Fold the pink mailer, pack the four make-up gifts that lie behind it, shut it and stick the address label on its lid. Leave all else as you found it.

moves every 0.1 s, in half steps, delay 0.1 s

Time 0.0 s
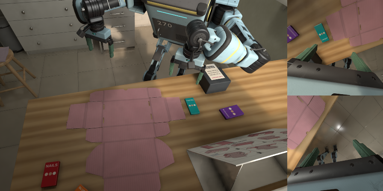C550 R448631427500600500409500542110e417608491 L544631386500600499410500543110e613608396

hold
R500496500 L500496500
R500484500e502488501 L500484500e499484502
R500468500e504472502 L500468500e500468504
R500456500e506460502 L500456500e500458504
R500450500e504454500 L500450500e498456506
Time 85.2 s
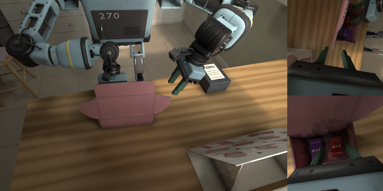C550 R471647363507589455401500484064e389597384 L524610352466594496485499599044e589572414

R497400501503444503493e462436493 L500500500
R498408499505438504500e462438497
R498408499505438504497
R498406499505438504500
R497410501504438506497
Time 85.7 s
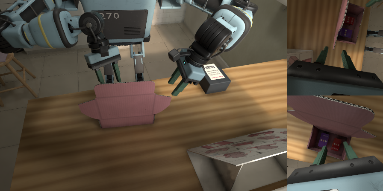C550 R470616363525591467424498435053e380579382 L524610351466594496488500599044e589572414

R499412497505438504500
R498422488505438504497
R502444470503438503500
R506468450503438503497
R507490431504438506500
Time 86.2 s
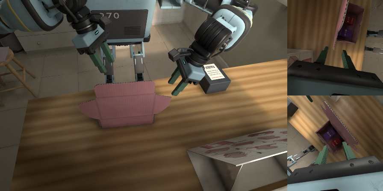C550 R470594360535593489474498404047e379569381 L524610352466594496488500599044e589572414

R508504425502444505500
R506508450501466503500
R502504479499486502500
R500502496
hold
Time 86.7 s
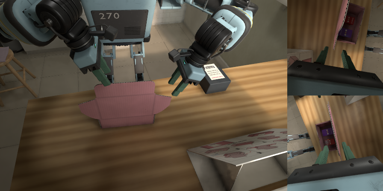C550 R472593345534594505514501401044e390568379 L524610351466594496488500599044e589572414

hold
hold
R509528499 L492528499
R518552499e504522500 L484552497e493518495
R518552499e504520500 L484554497
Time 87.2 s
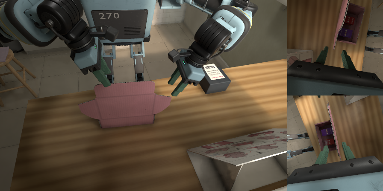C550 R472594345533594504514500401044e390569379 L524610351466594496488500599044e588573414

R514536497 L489538495
R511528500 L492528499
R508522501500500500460 L494520500500500500460
R504512500500500500460 L496510500500500500460
R500504500500500500460 L498504499500500500463
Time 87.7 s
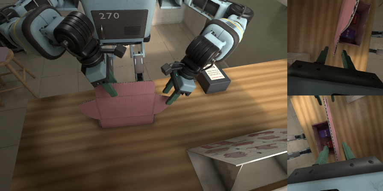C550 R476606345533594505514500401044e392574378 L520622351466594496488500599037e587577413

R500500500500500500470 L500500500
hold
hold
R500500500494500498500
R500502506471500496500
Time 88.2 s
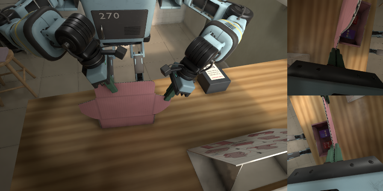C550 R476606345533594505514500401002e392574378 L520623351466594496488500599002e587577413

R497502512448500493500
R496506516438500493500
R496508516436500492500
R496510514435500494500
R497512512435500494500
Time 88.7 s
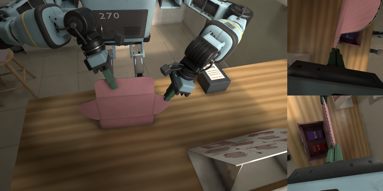C550 R476607349539584464512456411002e379577382 L520623351466594495488500599002e587577413

R498514510438500493500
R499514508440502494500e487542514
R500514506443502496500
R498514504446502495500
R497516501444502494500
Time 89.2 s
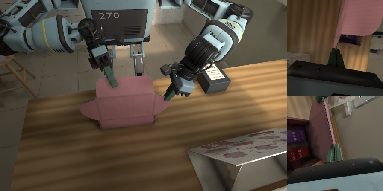C550 R475610352545547424507413450002e373588386 L520623351466594495488500599002e587577413

R498516499443502496500
R498514499441502495500e506548516
R499514497441504495500e513538510
R500512496450504496540e516534509
R500500496491504501540e506506500
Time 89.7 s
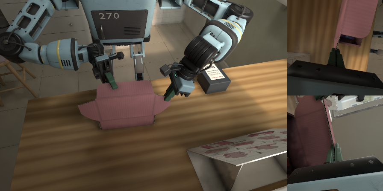C550 R475614353548503412500400497002e373603392 L520623350467594495487500599002e586577413

R497488501534504506540
R491480516555502508540
R484476528558502507528e485470494
R477468534556502506500
R473462534553500507500
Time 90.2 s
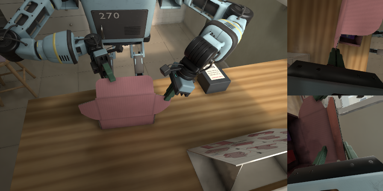C550 R474612355546516413502402483054e371598391 L520623351467594496488500599002e586577413

R459466524553500507496e468444498
R442480508553500507500
R430492496555500508493
R421496491558502507500e443470532
R419500485560502506497e452482532
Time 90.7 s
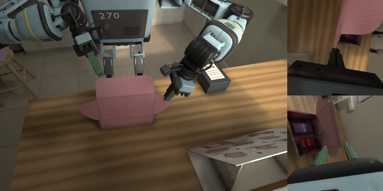C550 R462604361543560433509423437052e360583393 L520623351467594496488500599002e586577413

R431510473560500506500
R447514460560500506496
R472522447558500507500
R494532437552500507500
R509548443543500505500
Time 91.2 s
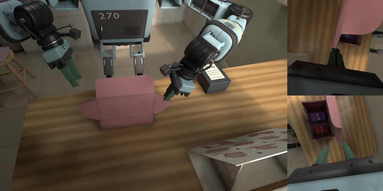C550 R444607351537591480513474404045e357580394 L520623351467594496488500599002e586577413

R518568458533500503500
R521570476521502502500
R517554492506502502460
R509532499499500502460
R504512502498500499460
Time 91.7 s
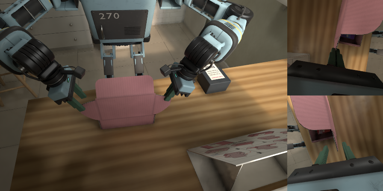C550 R448622341534594505514501401045e371585387 L520623351467594496488500599002e586577413

R500502500498500499470
hold
R500500500
hold
hold
R500502511500530500500e483496508 L498500510499470502500
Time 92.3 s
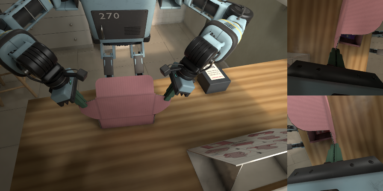C550 R448624342534594505514500401002e371586387 L520623351466594496488500599002e586577413

R500502520499560502500 L494502519500442500500
R504502526499568502500 L492502525500432500500
R507504525500568500500 L488504523502432501500
R510504522500568500500 L485504520502432501500
R511506520502568501500 L483506519502432501500e494492493
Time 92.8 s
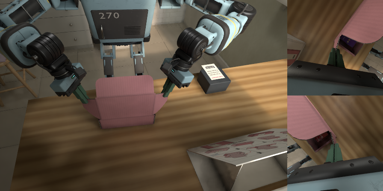C550 R449624346532594488466500406002e365586390 L519623355472594480443501582002e591577417

R514506519502568501500 L482506516503432499500
R516508518502568501500e526502485 L481508514503432499500
R517510516497564501500 L479510513500436500500
R516512518494560500500 L479512513496440500500
R517514520489558495500 L480514516491442501500
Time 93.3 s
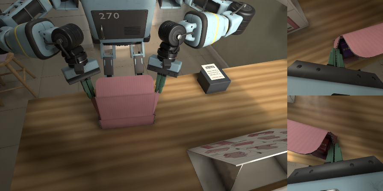C550 R453624352519593469417499445002e369588388 L513623360489593465405501532002e588576414

R517518522483554495500 L481518520484446502500
R513522525475548492500 L482522523477452503500
R512528529470540489500 L484528528471458503500
R504534532461526490500 L489536530462472502500
R499542532454514491500e506544518 L494542534455486498500e479548498
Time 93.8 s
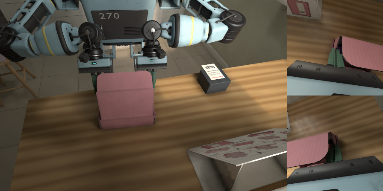C550 R457627359507582443400501490002e377596387 L507627365508582443401499484002e579582408

R496546531451506492500e500544522 L497546533451494497500e478552501
R495546528452502495500e501548524 L498546530452498495500e474556504
R494544526456502497500e506544522 L500544526457498495500e472554504
R496538520462502497500 L500536522461500494500e472546504
R497524512475500498500 L501524513476500496500e481532503
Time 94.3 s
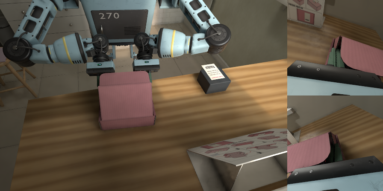C550 R457638367509546412400507494002e378608393 L506637373514547413402493480002e572597408

R497510503 L500510504489500500500e493512501
R496490494509500504500 L503490497511500500500
R497474486527500507500 L505474489528502501500
R497466481537498509500 L507466483537504500500
R497466481535496508520 L507466483537504500520e527448498
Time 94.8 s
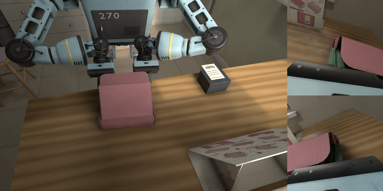C550 R456638368510546412400506492002e377608393 L506637374513546412402494482002e572597408

R498478488521498507500 L504478491522502500500
hold
L500500500500500500500
R501498503500500500500 L499496502
R499486519 L497484518
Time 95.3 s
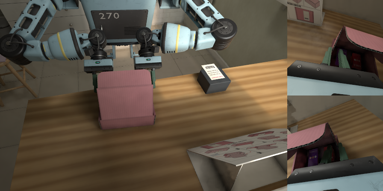C550 R456633366509560421400502491022e376603391 L507633372512560421401497483022e576590408

R490472535503500503500e505490493 L503474534504500500500
R459474524510498524500e491470490 L537482531524494499500
R432484502518492545504e473452493 L573496518541492500507
R437486489524480547500 L579510499536506513500
R455482483526468537505 L568516483520520530509
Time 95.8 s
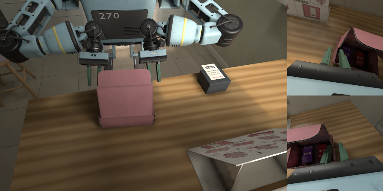C550 R448628370500566425402486487026e374597389 L514629378514573433402500480029e583586412

R473478482521458528500 L560524467523522533500
R485476479511450524500 L550528447538518529500
R491474475504448521506 L533526432545516528507
R495474476497452523500 L515524424543514527500
R499474482494456524505e474462511 L501522425540512523508
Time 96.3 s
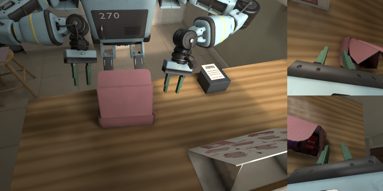C550 R441622364508577436423464447037e359583393 L529636367482589458403477493045e603579433

R503474488494460524500e490460504 L489522433537512520500
R504472491496466524500e496466498 L478522439533512518500
R507472494498468525504 L472524443532512518504
R510468496501466529500 L455526448530510517500
R513464499503464534500 L432528456528508516500
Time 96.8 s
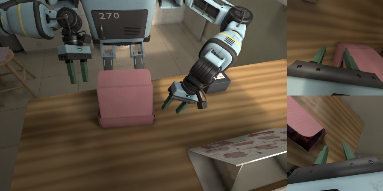C550 R442615361514576437458447427046e356573394 L526642348461592494408461493057e589583416

R515460500503462538504 L416532462525508513503
R517458501504458541500 L407532467521506511500
R517460501504462536500 L403536477518506510500
R510476502502478520500 L401540488
R502494501501494507500 L409542499504500502500
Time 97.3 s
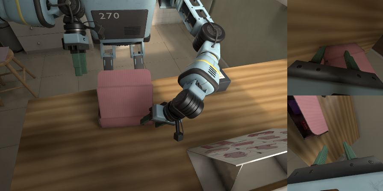C550 R446604361508582443507442419050e364561389 L503650338449584518414450490060e558591399

L445526501
R500500500500500500500 L482510501
L501502498
hold
hold
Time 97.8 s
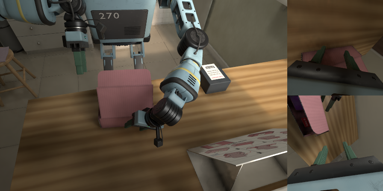C550 R446603361507582443511443419050e365560389 L490656338448583520414450489060e546594397

R509500499 L497500501
R557496494500502500500e558488470 L498500510500502500500e513494501
R607490489e610482451 L500500520
R628488489500504500500e635486453 L503500523500504500500
R631492492e632490465 L501502524
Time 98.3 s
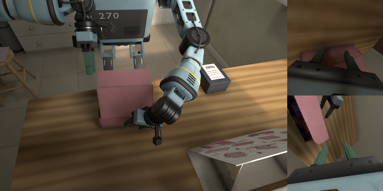C550 R458602360507582444511443418050e377558383 L489656340449583520414450490060e549594398

R625510507498502499500e631500477 L497500523
R612528523e620510488 L498500521
R567538537 L500500511
R518544549 L498500504
R493552553
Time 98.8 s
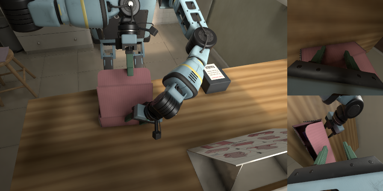C550 R488607364505582443509443418050e409559377 L490657346449583521414450491060e555595399

R492562555
R495568548
R498570536
R499570517
R498564499e504530502
